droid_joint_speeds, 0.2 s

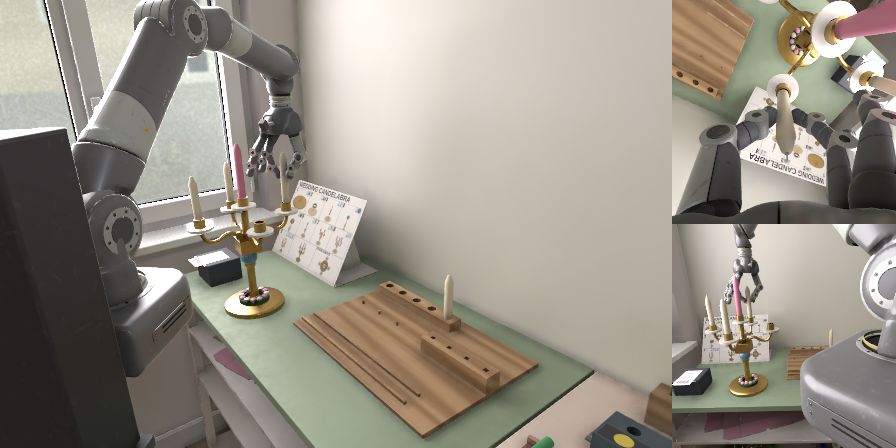R joints 9 36 -3 70 -22 89 -112, 699 -108 1139, 0 4 -100, 28 96 4, 14, tips 0 -19 175, 30 95 177, 0 18 177, -30 95 176. Torso joints 811. Base. Camera -496 -482 1405, 93 18 -33, 18 -98 -5

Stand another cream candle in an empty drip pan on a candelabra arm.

[0.03, 0.01, 0.02, 0.05, 0.06, -0.08, 0.01, 1.00, 0.000, 0.000, 0.000, 0.000, 0.000, 0.000, 0.000, 0.000, 0.000, 0.000, 0.000, 0.000, 0.000, 0.000, 0.000, 0.00]
